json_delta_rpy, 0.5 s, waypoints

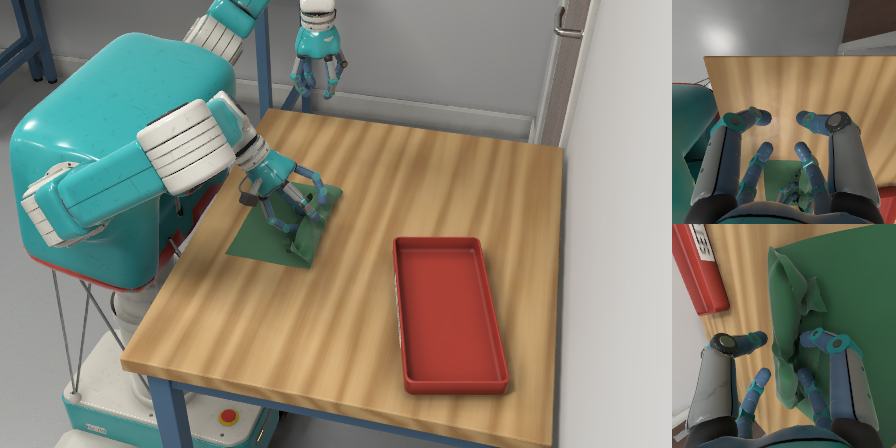R 378 -58 28, 65 5 -76, -59 67 -46, 51, tips 0 -33 123, 32 0 123, 0 32 123, -31 0 123. L 310 212 110, 1 0 -100, 66 75 1, 41, tips 0 27 123, 27 0 123, 0 -27 123, -27 0 123. Camera 730 -1033 856, -23 74 -64, 95 30 1

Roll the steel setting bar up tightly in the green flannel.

{"right": {"position": {"x": 10.8, "y": 1.0, "z": 1.8}, "rotation": {"roll": -3.8, "pitch": 46.1, "yaw": -1.8}, "grip": 0.42, "thumb": {"thumb_x": 0.0, "thumb_y": -1.3, "thumb_z": 0.0}, "index": {"index_x": 2.4, "index_y": 0.0, "index_z": 0.2}, "middle": {"middle_x": 0.0, "middle_y": 1.0, "middle_z": 0.0}, "ring": {"ring_x": -2.6, "ring_y": 0.0, "ring_z": 0.1}}, "left": {"position": {"x": 0.7, "y": -0.1, "z": 0.1}, "rotation": {"roll": 0.1, "pitch": -0.9, "yaw": 0.0}, "thumb": {"thumb_x": 0.0, "thumb_y": -0.2, "thumb_z": 0.0}, "index": {"index_x": 0.2, "index_y": 0.0, "index_z": 0.1}, "middle": {"middle_x": 0.0, "middle_y": 0.2, "middle_z": -0.1}, "ring": {"ring_x": -0.9, "ring_y": 0.0, "ring_z": 0.5}}}
